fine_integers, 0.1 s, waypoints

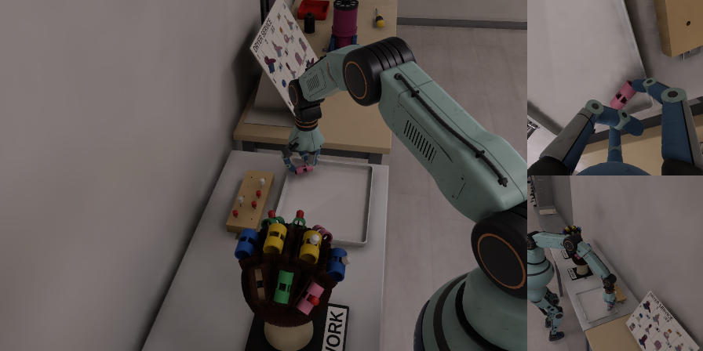R 384 -521 2, 0 -1 -100, 58 -81 1, 51, tips 0 29 102, 31 19 147, -32 18 147. Base. Camera 223 491 867, 21 -73 -65, -97 -23 -5
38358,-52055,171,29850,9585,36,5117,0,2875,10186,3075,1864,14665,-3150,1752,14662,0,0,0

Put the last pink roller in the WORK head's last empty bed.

38429,-51842,3071,29771,9760,109,3672,0,2861,10273,2546,1834,14566,-2622,1730,14562,-2,-5,-1
